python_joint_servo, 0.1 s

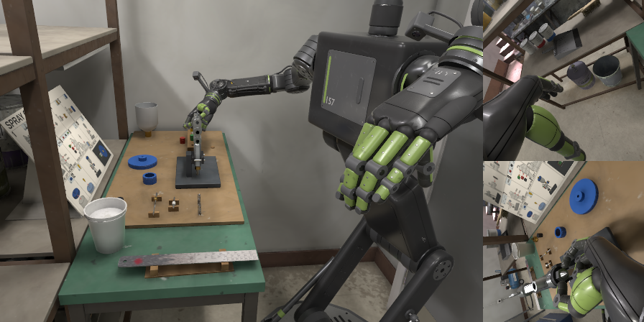R joints 131 124 -136 91 -47 67 -140, 318 -453 174, 27 96 -1, 67 -20 -71, 11, tips 15 29 107, 22 65 108, 6 45 69, -10 42 62, -22 40 56. L joints 53 111 -30 130 98 -67 30, 332 385 352, 0 0 -100, -100 0 0, 96, tips 15 12 123, 21 -106 124, 4 -106 125, -13 -107 122, -28 -104 102. Torso joints 453. Base. Camera 637 653 534, -37 -84 -40, -92 39 4
right.servo_j([2.289, 2.162, -2.368, 1.589, -0.813, 1.169, -2.440])
right.gripper.move(0.011)
right.move_thumb(0.015, 0.029, 0.107)
right.move_index(0.022, 0.065, 0.108)
right.move_middle(0.006, 0.045, 0.069)
right.move_ring(-0.010, 0.042, 0.062)
right.move_little(-0.022, 0.040, 0.056)
left.servo_j([0.929, 1.940, -0.532, 2.269, 1.712, -1.174, 0.521])
left.gripper.move(0.096)
left.move_thumb(0.015, 0.012, 0.123)
left.move_index(0.021, -0.106, 0.124)
left.move_middle(0.004, -0.106, 0.125)
left.move_ring(-0.013, -0.107, 0.122)
left.move_little(-0.028, -0.104, 0.102)
torso.move(0.453)
base.move(0.000, 0.000, 0.000)

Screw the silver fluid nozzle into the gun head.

right.gripper.move(0.006)
right.move_thumb(0.005, 0.032, 0.107)
right.move_index(0.030, 0.060, 0.107)
right.move_little(-0.021, 0.041, 0.055)
